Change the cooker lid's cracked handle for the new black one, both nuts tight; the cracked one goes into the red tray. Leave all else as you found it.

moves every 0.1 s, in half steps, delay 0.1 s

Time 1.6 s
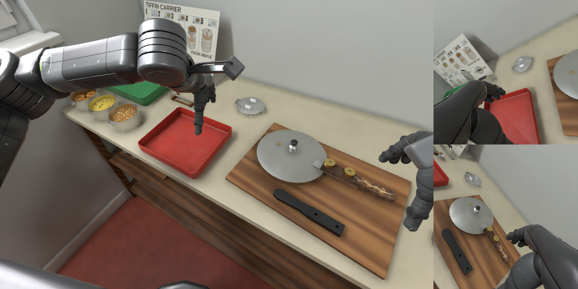C548 R567581294499600500523500597096t515488623i521606624m504606625r487607622l472604602e563545193 L488586351500600499477499403096t515512623i521394624m504394625r487393622l472396602e404553335

hold
hold
hold
Rr500499500
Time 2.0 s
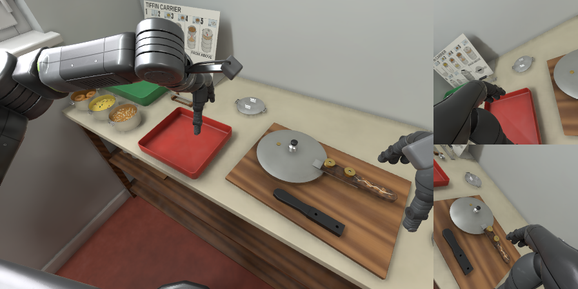C548 R566580293500600500523500597096t515488623i521606624m504606625r487607622l472604602e563545193 L488586351500600500477500403096t515512623i521394624m504394625r487393622l472396602e404553335

Ri501500500m501500500r500482501l500495503
Ri502500500r501452490l503467506
Rm502500500r502437461l507440489
Ri502500500r502456449l507442460
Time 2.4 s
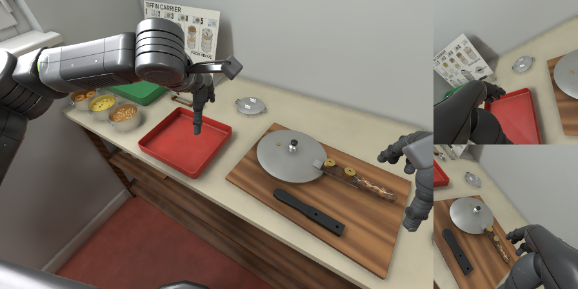C548 R566580293500600500523500597096t515488623i522605624m505606625r488572618l474583609e563545193 L488586351500600500477500403096t515512623i521394624m504394625r487393622l472396602e404553335

Rr501482459l502470454
Rr501498483l500494469
Rl501501489
Rr500500496l501500496
